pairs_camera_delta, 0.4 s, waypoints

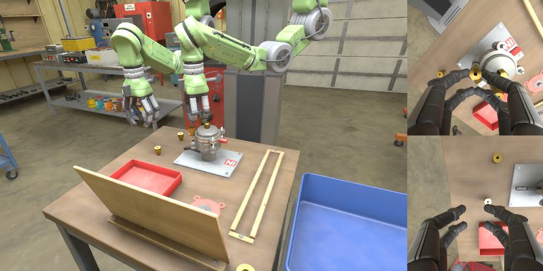R -204 -49 765, 5 88 47, 89 17 -42, 32, tips 18 -24 146, 18 24 147, -18 24 146, -18 -24 146. L -22 -54 737, 5 88 47, 34 43 -84, 16, tips 18 16 146, 18 -16 146, -18 -6 142, -18 6 142. Base. Camera 1251, -5 -88 -47

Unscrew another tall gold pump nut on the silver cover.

R: position x=+0 y=+0 z=+0 grip=+1 thumb thumb_x=+0 thumb_y=+0 thumb_z=+0 index index_x=+0 index_y=+1 index_z=+0 middle middle_x=+0 middle_y=+0 middle_z=+0 ring ring_x=+0 ring_y=+0 ring_z=+0 | L: position x=+3 y=-1 z=-7 rotation rx=-1.4 ry=-20.7 rz=-11.0 grip=-15 thumb thumb_x=+0 thumb_y=-13 thumb_z=-5 index index_x=+0 index_y=+15 index_z=-6 middle middle_x=+0 middle_y=+5 middle_z=-2 ring ring_x=+0 ring_y=-5 ring_z=-2
